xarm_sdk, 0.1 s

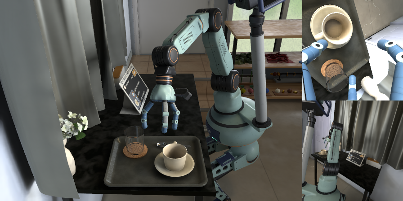R 487 346 171, 24 41 -88, 91 21 35, 109, tips 0 -63 147, 54 31 147, -55 31 147. Base. Camera 781 1095 725, -29 -83 -49, -94 34 -3
arm.set_servo_cartesian([486.8, 345.7, 171.0, 158.6, -18.6, 110.2])
arm.set_gripper_position(654)
arm.move_thumb(0.0, -62.7, 146.8)
arm.move_index(54.2, 31.2, 146.7)
arm.move_middle(-54.6, 30.9, 146.9)
base.move(0.0, 0.0, 0.0)

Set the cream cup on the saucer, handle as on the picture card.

arm.set_servo_cartesian([512.2, 313.8, 195.1, 153.8, -14.2, 109.6])
arm.set_gripper_position(658)
arm.move_thumb(0.0, -63.5, 146.8)
arm.move_index(54.5, 31.5, 146.7)
arm.move_middle(-54.9, 31.1, 146.8)
base.move(-0.1, 0.2, 0.0)
